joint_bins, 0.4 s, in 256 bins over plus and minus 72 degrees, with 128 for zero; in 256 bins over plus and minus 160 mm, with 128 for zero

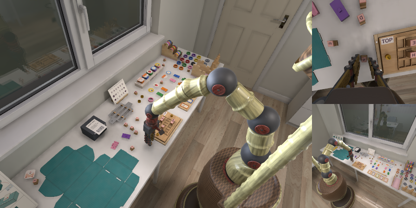R joints -25 16 34 94 0 35 15, 518 227 49, -1 0 -100, 16 -99 0, 27. Torso joints 123. Base. Camera 21 688 1085, 50 -48 -72, -64 -77 7

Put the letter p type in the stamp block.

128 130 129 127 128 126 128 24 128 128 128 128
